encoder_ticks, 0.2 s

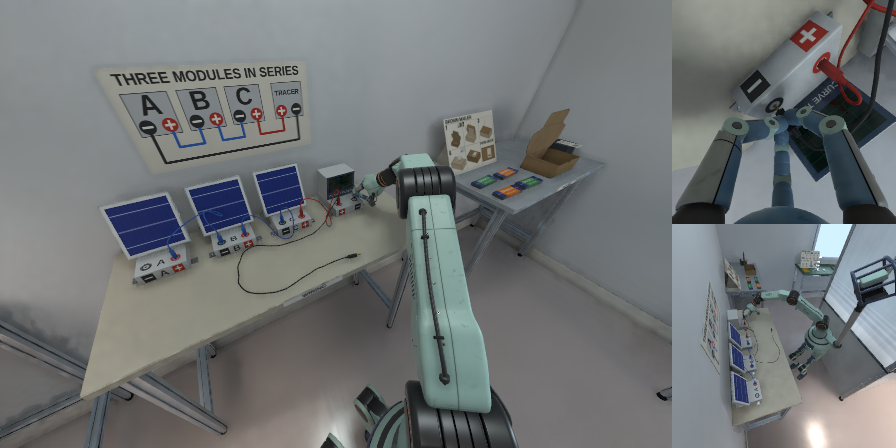R joints 53 48 59 61 53 -95, 557 -500 932, 72 6 -69, 67 16 72, 0, tips 0 -3 140, 10 2 145, -10 2 145. Torso joints 183. Base. Camera 38 149 1443, 54 -55 -63, -71 -70 0
2647,2600,2717,2747,2650,970,0,0,-3,140,10,2,145,-10,2,145,183,0,0,2048

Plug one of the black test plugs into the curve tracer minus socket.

2645,2611,2699,2728,2655,991,28,0,13,129,-22,-13,116,23,-13,116,183,0,0,2048
